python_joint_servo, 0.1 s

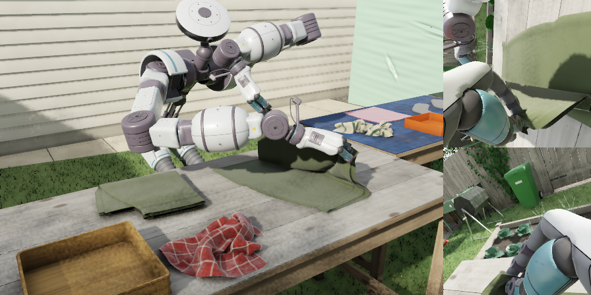R joints 106 49 -67 87 73 -31 71, 966 -168 950, 23 81 -54, 97 -25 3, 0, tips 21 38 153, 29 58 153, 5 56 153. L joints 149 8 -95 114 75 -103 47, 595 -107 1025, 20 69 -70, -79 54 30, 0, tips 24 -64 148, 30 -83 154, 7 -51 149. Torso joints 300. Base. Camera 1473 -1286 1383, -65 69 -33, 73 68 -2
right.servo_j([1.843, 0.855, -1.174, 1.519, 1.280, -0.546, 1.235])
right.gripper.move(0.000)
right.move_thumb(0.021, 0.038, 0.153)
right.move_index(0.029, 0.058, 0.153)
right.move_middle(0.005, 0.056, 0.153)
left.servo_j([2.597, 0.147, -1.654, 1.990, 1.316, -1.795, 0.819])
left.gripper.move(0.000)
left.move_thumb(0.024, -0.064, 0.148)
left.move_index(0.030, -0.083, 0.154)
left.move_middle(0.007, -0.051, 0.149)
torso.move(0.300)
base.move(0.000, 0.000, 0.000)

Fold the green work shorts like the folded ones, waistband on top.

right.servo_j([1.870, 0.826, -1.170, 1.516, 1.245, -0.588, 1.272])
right.move_thumb(0.025, 0.067, 0.143)
right.move_index(0.029, 0.040, 0.145)
right.move_middle(0.006, 0.050, 0.149)
left.servo_j([2.622, 0.219, -1.623, 2.008, 1.338, -1.805, 0.767])
left.move_thumb(0.025, -0.078, 0.141)
left.move_index(0.030, -0.069, 0.150)
